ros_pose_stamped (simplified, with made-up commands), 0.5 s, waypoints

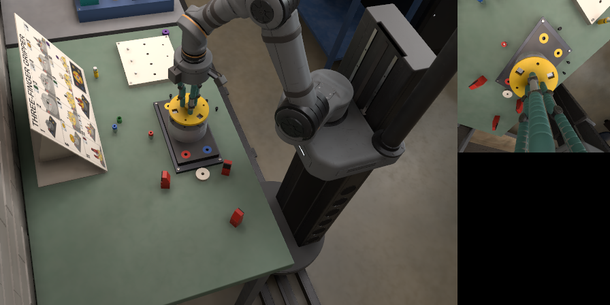R 390 -162 139, 0 0 -100, -12 -99 0, 25. Base. Camera 679 626 1138, -28 -49 -82, -93 33 12
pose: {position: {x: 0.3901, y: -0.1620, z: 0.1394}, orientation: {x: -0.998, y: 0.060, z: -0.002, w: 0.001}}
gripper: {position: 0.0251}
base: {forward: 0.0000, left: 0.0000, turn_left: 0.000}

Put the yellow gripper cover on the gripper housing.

pose: {position: {x: 0.3905, y: -0.1622, z: 0.1119}, orientation: {x: -0.998, y: 0.059, z: -0.003, w: -0.001}}
gripper: {position: 0.0165}
